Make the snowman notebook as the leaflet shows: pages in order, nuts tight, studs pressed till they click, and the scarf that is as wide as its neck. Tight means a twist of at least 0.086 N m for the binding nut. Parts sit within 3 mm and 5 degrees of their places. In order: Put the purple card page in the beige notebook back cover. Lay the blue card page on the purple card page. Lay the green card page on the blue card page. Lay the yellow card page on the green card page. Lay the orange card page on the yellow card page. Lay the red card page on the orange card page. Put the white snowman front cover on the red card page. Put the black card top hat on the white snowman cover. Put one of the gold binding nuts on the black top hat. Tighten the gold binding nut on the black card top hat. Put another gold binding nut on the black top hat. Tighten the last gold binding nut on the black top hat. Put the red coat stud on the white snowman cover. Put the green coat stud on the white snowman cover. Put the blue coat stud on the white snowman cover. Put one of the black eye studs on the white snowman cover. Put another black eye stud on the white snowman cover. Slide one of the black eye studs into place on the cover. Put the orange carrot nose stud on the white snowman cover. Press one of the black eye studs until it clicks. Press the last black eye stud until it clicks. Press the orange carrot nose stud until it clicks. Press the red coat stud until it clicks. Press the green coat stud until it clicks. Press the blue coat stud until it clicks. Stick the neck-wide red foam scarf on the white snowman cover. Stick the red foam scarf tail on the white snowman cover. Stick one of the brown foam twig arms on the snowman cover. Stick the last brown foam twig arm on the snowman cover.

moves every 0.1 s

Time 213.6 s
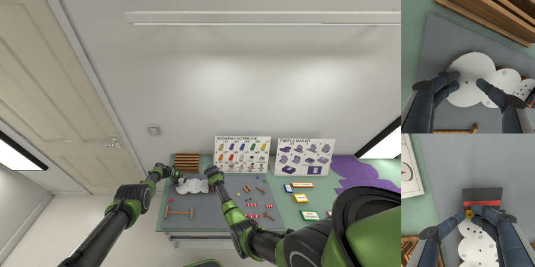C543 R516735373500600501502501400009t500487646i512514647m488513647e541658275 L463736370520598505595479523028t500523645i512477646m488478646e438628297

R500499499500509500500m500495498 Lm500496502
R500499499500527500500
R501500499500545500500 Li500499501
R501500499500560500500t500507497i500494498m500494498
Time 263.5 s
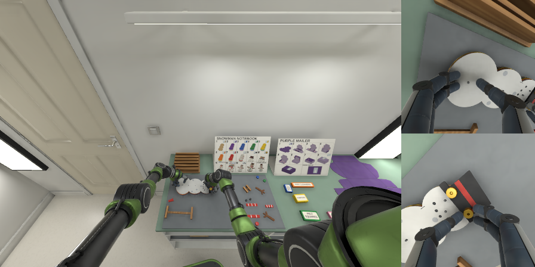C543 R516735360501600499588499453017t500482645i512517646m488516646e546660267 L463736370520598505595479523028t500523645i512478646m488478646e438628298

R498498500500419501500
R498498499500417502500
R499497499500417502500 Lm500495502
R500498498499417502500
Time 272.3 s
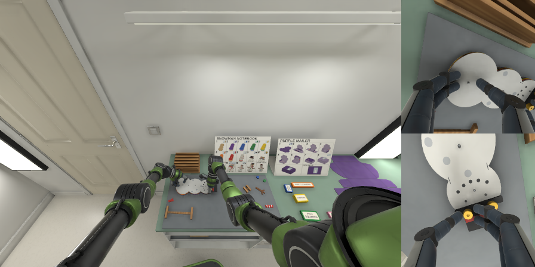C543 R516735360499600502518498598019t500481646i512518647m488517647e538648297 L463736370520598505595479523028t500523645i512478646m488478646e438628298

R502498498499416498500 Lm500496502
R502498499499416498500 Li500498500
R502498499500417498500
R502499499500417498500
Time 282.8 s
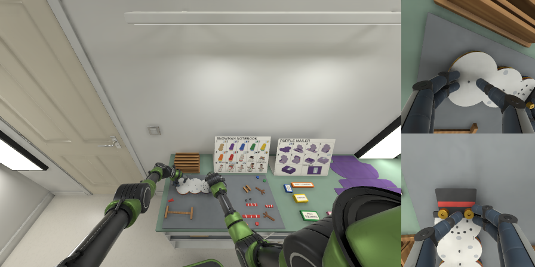C543 R516736361500600500505500400016t500481645i512514647m488514646e545661263 L463736370520598505595479523028t500523645i512477647m488478647e438628298

Ri500501500 Lm500496501
R500500500i500501500m500495500
Rt500503499i500498499m500499499
Rt500506498i500494498m500496498 Li500499500
Rt500508497i500492498m500495497
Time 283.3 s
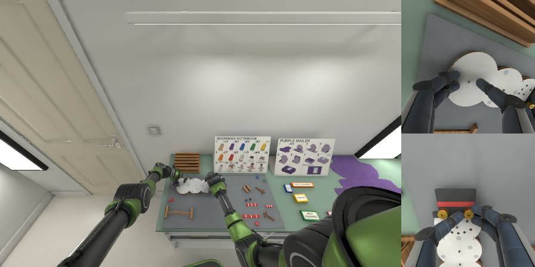C543 R516736362500600500505500400011t500484644i512513646m488511646e545661263 L463736370520598505595479523028t500523645i512477647m488478647e438628298

hold
Ri500495498
Rt500504499
R500499499500510500500i500495498 Li500500501
R501499499500527500500
R501499499500545500500t500505498
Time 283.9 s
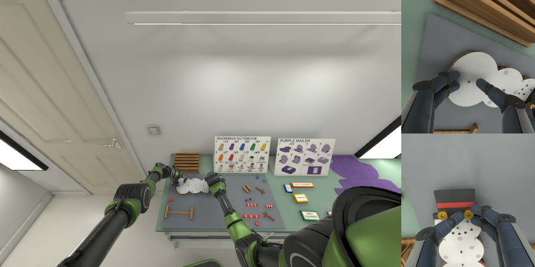C543 R516736361500600500496500400010t500484644i512512646m488511646e544661264 L463736370520598505595479523028t500523645i512478647m488478647e438628298

R501499499500561499500t500506498
R501499500500571499500
R501499500501578499500i500495498m500495498
R501499500501580499500
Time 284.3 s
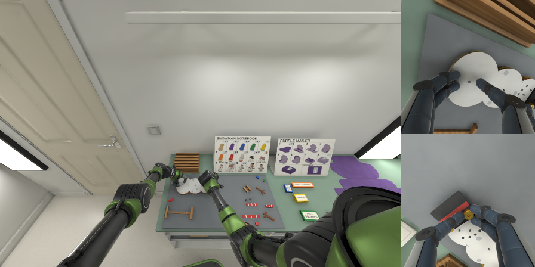C543 R517736361499600499434499425009t500485644i512512646m488511646e540659271 L463736370520598505595479523028t500523645i512478647m488478647e438628298

R501499499501581499500
R501499499500582499500
R501499499499582499500
R500498498499582499500
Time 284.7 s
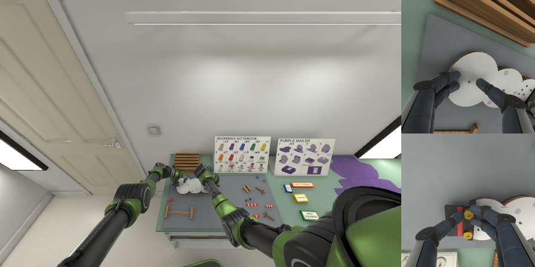C543 R517736361499600501400498503009t500485644i512512646m488511646e534654285 L463736370520598505595479523028t500523645i512478647m488478647e438628298

R500498498498581499500
R500498498498581500500
R499498498498581500500
R499499498499582501500
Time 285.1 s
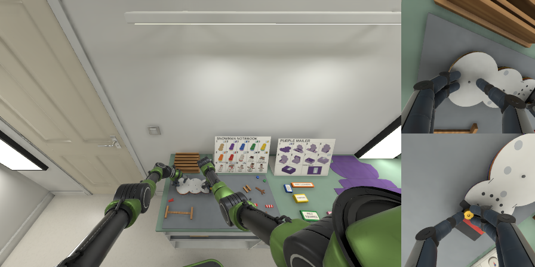C543 R517736360500600502437499578009t500485644i512511646m488511646e532647297 L463736370520598505595479523027t500523645i512479647m488478646e438628298

R499499498499582501500 Li500498500
R499498499499580501500
R499498498498560501500
R499498499499536501500 Lm500495502
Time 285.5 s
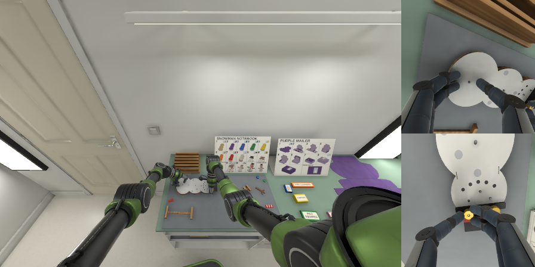C543 R516736360501600501515499599009t500485644i512511646m488511646e537647299 L463736370520598505595479523028t500523645i512478646m488478646e438628298

R499498498499516501500
R499499499
hold
hold
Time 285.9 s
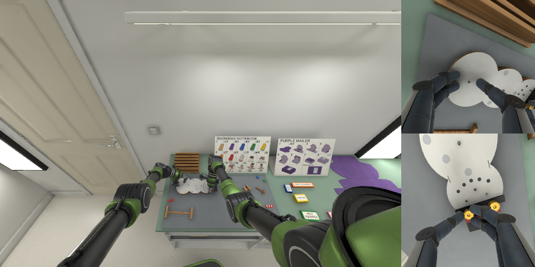C543 R516736360500600500529500596009t500485644i512511646m488511646e539647298 L463736370520598505595479523028t500523645i512478646m488478646e438628298

R499499499500508500500 Li500499501m500496502
R499499499500514500500
R499499499500514500500
hold
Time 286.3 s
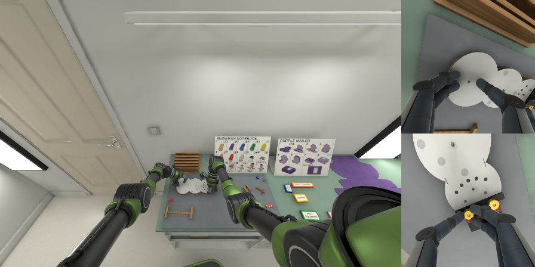C543 R516736360500600500539500592009t500485644i512511646m488511646e539648297 L463736370520598505595479523028t500523645i512478647m488478647e438628298

hold
hold
hold
Li500499500
R499498499500503500500 Lm500496501
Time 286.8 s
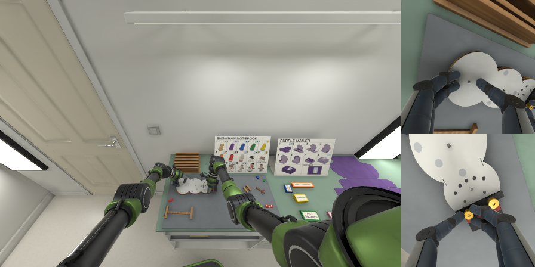C543 R516736360500600500542500591009t500485644i512511646m488511646e540648297 L463736370520598505595479523028t500523645i512478647m488478647e438628298

R499499499501516500500
R499499500501531500500
R499499500501543500500
R499498500500546500500
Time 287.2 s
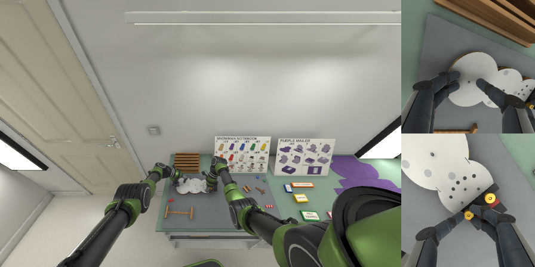C543 R516736360500600501563499578009t500485644i512511646m488511646e541651293 L463736370520598505595479523028t500523645i512478647m488478646e438628298

R499499499500536501500
hold
hold
hold
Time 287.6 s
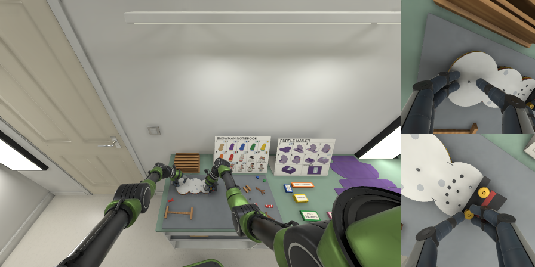C543 R516736361500600500584500555009t500485644i512511646m488511646e543653288 L463736370520598505595479523028t500523645i512478647m488478647e438628298

hold
R499499499500500500500 Lm500497501
R499499499500501500500
R499499499500508500500
R499499499500514500500 Lm500497502
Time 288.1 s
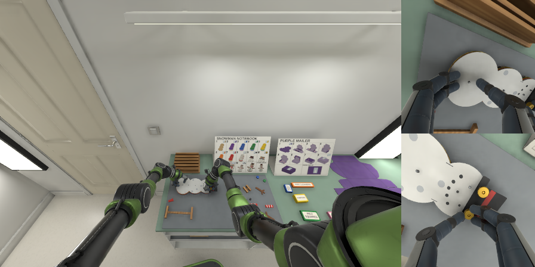C543 R516736360500600500586500552009t500485644i512511646m488511646e543654288 L463736370520598505595479523028t500523645i512478646m488478646e438628298

R499499499500514500500
Li500500501
hold
hold
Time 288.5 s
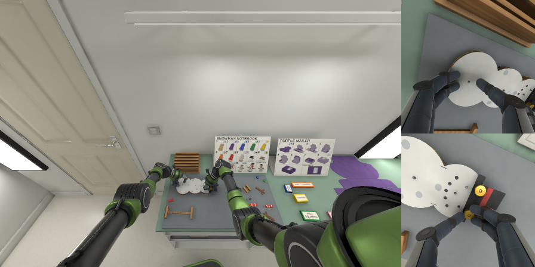C543 R516736361500600500590500543009t500485644i512512646m488511646e544655286 L463736370520598505595479523028t500523645i512478647m488478647e438628298

Lm500497501
hold
R499499499500502500500
R499499500500515500500 Li500499500
R499499500500531500500
R499499500500543500500
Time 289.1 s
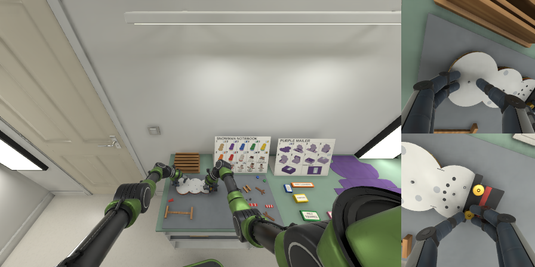C543 R516736361500600500595500531009t500485644i512511646m488512646e544655284 L463736370520598505595479523028t500523645i512478647m488478647e438628298

R499498500500547500500
R499498500500536500500
Rm500494498
hold
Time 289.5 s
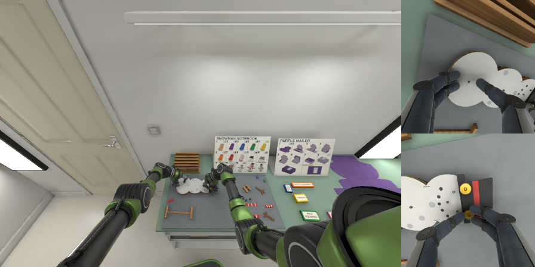C543 R516736361500600499600500491009t500486644i512512646m488512646e545658276 L463736370520598505595479523028t500523645i512478647m488478647e438628298

R499499499501503500500t500505498
R499499499 Lm500498501
hold
R499499499500501500500i500494498
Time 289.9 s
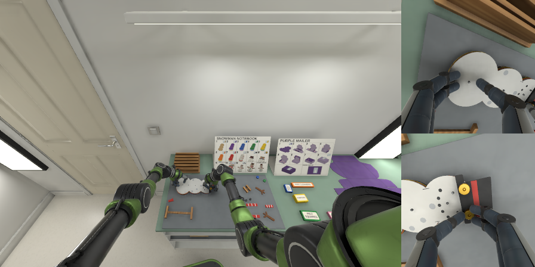C543 R516736361500600500599500488009t500486644i512512646m488512646e546658275 L463736370520598505595479523028t500523645i512478647m488478647e438628298

R499499499500507500500m500493497
R499499500500514500500
R499499499500513500500
hold
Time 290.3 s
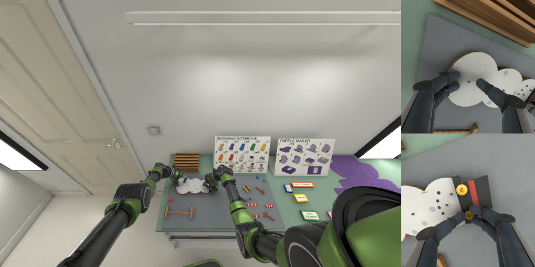C543 R516736361500600500598500480009t500486644i512511646m488512646e546659274 L463736370520598505595479523028t500523645i512478647m488478647e438628298

hold
hold
Rm500492497
Li500500499
R499499499500503500500
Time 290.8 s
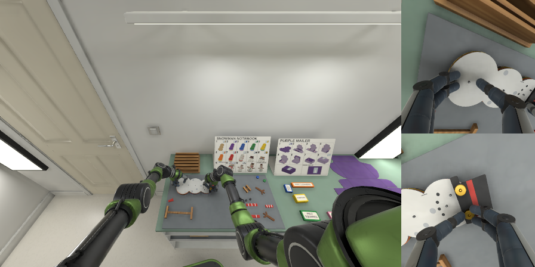C543 R516736361499600500597501475009t500486644i512511646m488513646e546659273 L463736370520598505595479523028t500523645i512478647m488478647e438628298

R499499500500516499500
R500499500500531499500 Li500500501
R500499500500542499500 Li500500501
R500499500501546500500 Lm500498501
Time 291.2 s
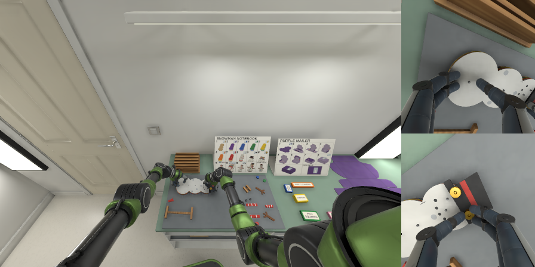C543 R516736361500600499588499452008t500486644i512511646m488513646e546660269 L463736370520598505595479523028t500523645i512478647m488478647e438628298

R499499500501535500500i500495498
R499499500501521501500
hold
hold
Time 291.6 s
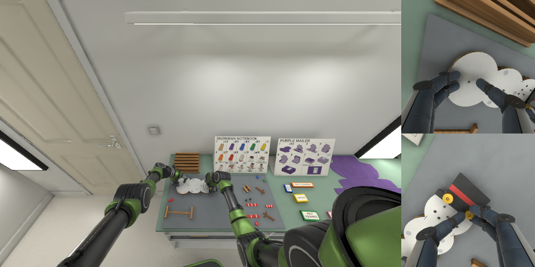C543 R516736361499600500569500428009t500486644i512511646m488513646e546661266 L463736370520598505595479523028t500523645i512478647m488478647e438628298

hold
hold
R499499500500508499500
R499499500500514499500
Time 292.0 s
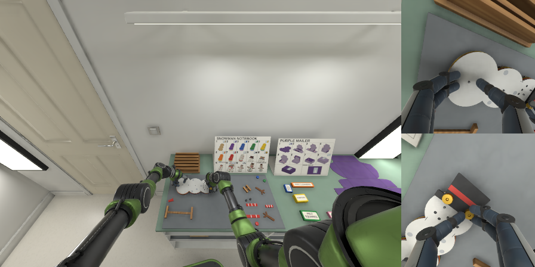C543 R516736361499600500566500425009t500486644i512511646m488513646e546661265 L463736370520598505595479523028t500523645i512478647m488478647e438628298

R499499500500514499500
hold
hold
hold
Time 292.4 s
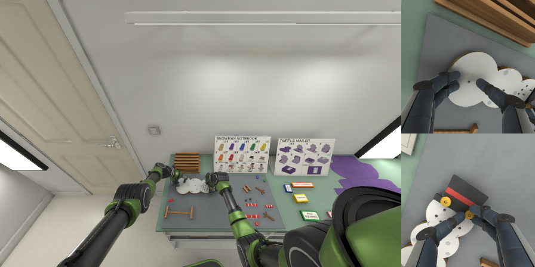C543 R516736361500600500558500419008t500486644i512511646m488513646e546661264 L463736370520598505595479523028t500523645i512478647m488478647e438628298

Lm500499501
hold
Rt500503500i500496499m500493498
Rt500501500i500499500m500498500
Rt500499500i500501500m500501500
Rt500498500i500502500m500502500
Rm500501499 Li500499500
hold
R500500499500497500500t500501499
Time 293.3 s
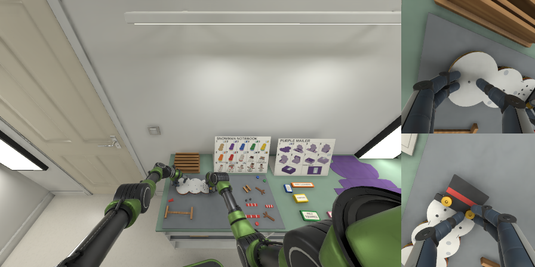C543 R516735361500600500558500418013t500484644i512514646m488516647e546661264 L463736370520598505595479523028t500523645i512478646m488478647e438628298

R500498498500481500500i500500499
R500496498500461500500t500501500
R499496498500444500500
R499496499501434501500
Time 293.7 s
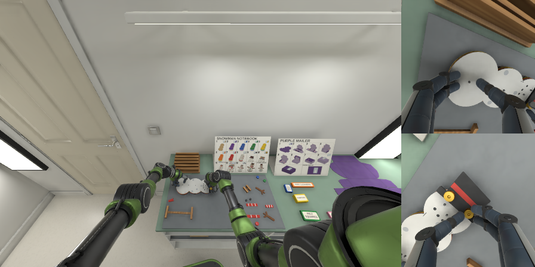C543 R516735361501600500580499440012t500485644i512514646m488516646e546660267 L463736370520598505595479523028t500523645i512478646m488478647e438628298

R499498499500429501500
R499498499500427501500
R499500499500427501500
R500501498499428501500i500502500m500501500
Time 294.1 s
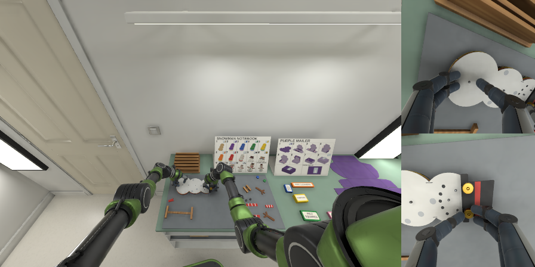C543 R516735361501600501599499512012t500485644i512514645m488516646e545657279 L463736370520598505595479523028t500523645i512478646m488478647e438628298

R500502498499444501500 Lm500498500
hold
R500500498499485501500 Lm500497501
hold
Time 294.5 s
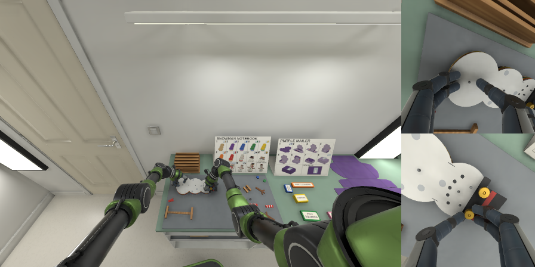C543 R516736360500600501583500556014t500485644i512515646m488517646e544654288 L463736370520598505595479523028t500523645i512478646m488478646e438628298

hold
R500499500 Li500499501
hold
R500500499
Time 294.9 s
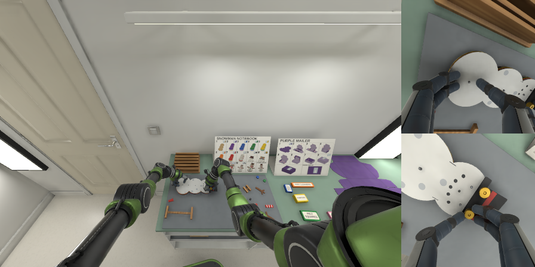C543 R516735360500600500582500557014t500485644i512515646m488517646e543653289 L463736370520598505595479523028t500523645i512478646m488478646e438628298

R500501499t500497501i500500501m500498500
Ri500497501m500495500
R500501499 Li500499501
Ri500496500m500495500
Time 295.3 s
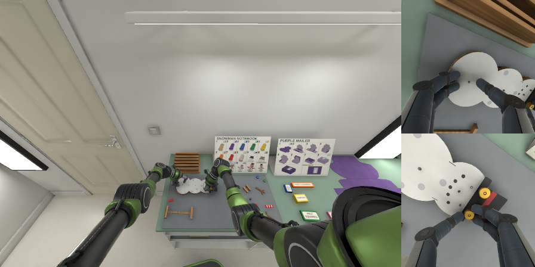C543 R516736361500600500582500557014t500483645i512513647m488514647e543653289 L463736370520598505595479523028t500523645i512478647m488478646e438628298

Ri500495500m500499500
Ri500495500m500501500
Rt500504499i500497499m500496499 Lm500498502
Rt500512496i500491496m500489496
Rt500520491i500484492m500483493
Rt500521489i500482491m500481491 Lm500498501
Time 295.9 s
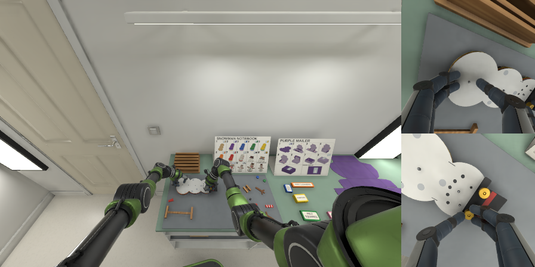C543 R516736361500600500582500557008t500487644i512511646m488512646e543653289 L463736370520598505595479523028t500523645i512478647m488478647e438628298

R499500499500501500500t500521490i500482492m500480491
R500500499500517500500t500519491
R500500499500539500500m500479490
R500500500500558500500
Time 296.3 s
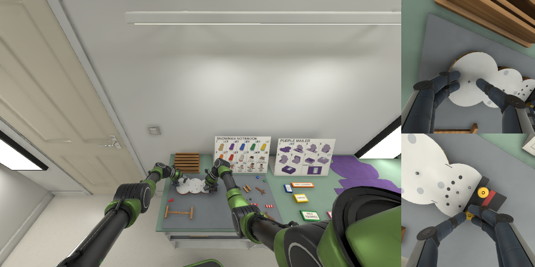C543 R516736361500600500589500545005t500488643i512508645m488512647e544654286 L463736370520598505595479523028t500523645i512478647m488478647e438628298

R500500500500568500500 Lm500497501
R500500499500572500500
R500501499500573500500
R500501499501573501500t500517492i500487494m500477489
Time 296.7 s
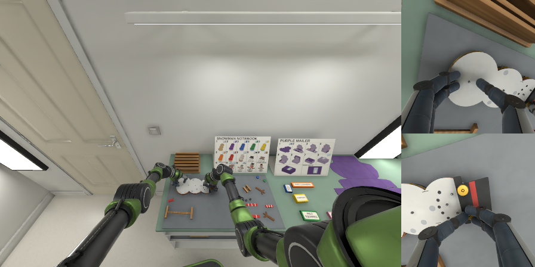C543 R516735361501600500597499474000t500492641i512503643m488513647e546659274 L463736370520598505595479523028t500523645i512478647m488478647e438628298

R499503499501571501500i500490495m500479491
R499502499501557501500t500515493
R498502499501536501500m500480491 Li500499500
Rt500506497i500497498m500489496
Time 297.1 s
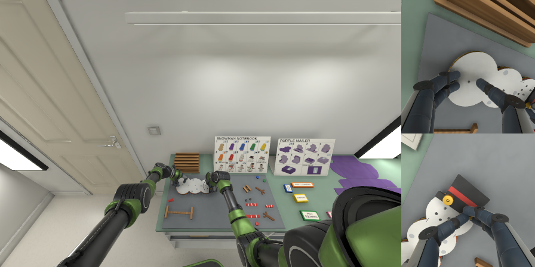C543 R516735362500600500562500422000t500493641i512500643m488513647e546661265 L463736370520598505595479523028t500523645i512478647m488478647e438628298

R498502499501507500500t500499500i500501500m500499499
Rt500497500i500502500m500500499
Rt500495501i500504500m500500499 Lm500498500
Rt500494502i500505501m500501500
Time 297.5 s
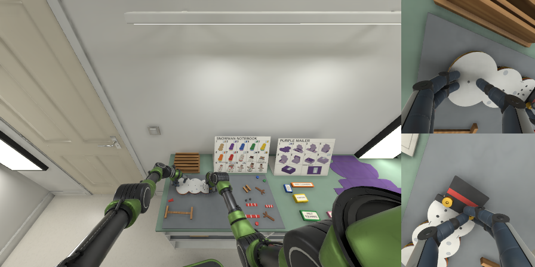C543 R516735362500600500558500418000t500492640i512501642m488517647e546661265 L463736370520598505595479523028t500523645i512478647m488477647e438628298

Rt500490503i500514502m500503499
R499501498t500491504i500519504
Ri500522505 Lm500498501
R500501498i500523506
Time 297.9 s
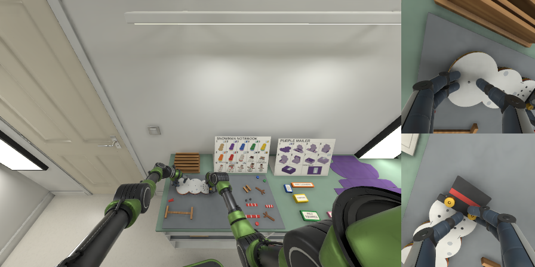C543 R516735362500600500558500418017t500482644i512512643m488521646e546661264 L463736370520598505595479523028t500523645i512478646m488478646e438628298

Rt500498502i500519505 Lm500498501
Ri500504501m500499500
Rt500499501
Ri500499501
Rt500503499i500498500
Rt500507498i500495499m500496499 Lm500498502
